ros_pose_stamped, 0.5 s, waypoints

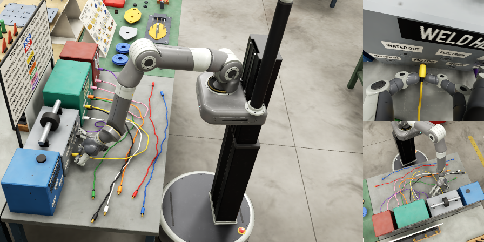R 709 89 37, 62 -19 -76, -12 -98 14, 11, tips 0 -21 158, 30 126 156, 0 14 161, -30 125 156. Base. Camera 465 1417 1490, -13 -73 -67, -99 8 9
pose: {position: {x: 0.7089, y: 0.0890, z: 0.0369}, orientation: {x: 0.937, y: -0.035, z: 0.336, w: 0.087}}
gripper: {position: 0.0115}
thumb: {thumb_x: 0.0000, thumb_y: -0.0212, thumb_z: 0.1584}
index: {index_x: 0.0303, index_y: 0.1259, index_z: 0.1558}
middle: {middle_x: 0.0000, middle_y: 0.0136, middle_z: 0.1607}
ring: {ring_x: -0.0303, ring_y: 0.1254, ring_z: 0.1564}
base: {forward: 0.0000, left: 0.0000, turn_left: 0.000}

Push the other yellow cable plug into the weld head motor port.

pose: {position: {x: 0.6972, y: 0.0916, z: 0.0326}, orientation: {x: 0.934, y: -0.048, z: 0.342, w: 0.091}}
gripper: {position: 0.0160}
thumb: {thumb_x: 0.0000, thumb_y: -0.0209, thumb_z: 0.1584}
index: {index_x: 0.0303, index_y: 0.1249, index_z: 0.1568}
middle: {middle_x: 0.0000, middle_y: 0.0176, middle_z: 0.1607}
ring: {ring_x: -0.0303, ring_y: 0.1261, ring_z: 0.1558}
base: {forward: -0.0002, left: 0.0000, turn_left: 0.000}
